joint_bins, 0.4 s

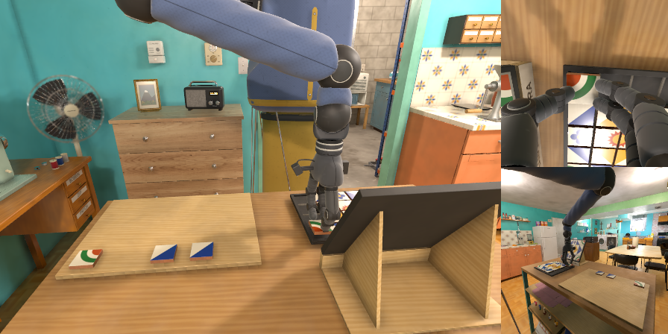R joints 92 12 -112 106 -69 -5 -11, 631 81 909, 1 0 -100, -97 -24 -1, 28, tips 0 -26 177, 15 25 178, -15 24 178. Torso joints 813. Camera 1231 0 1296, -91 -15 -39, -16 99 -2

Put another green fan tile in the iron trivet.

125 134 130 129 133 129 125 22 128 128 128 128 128 128 128 128 128 128
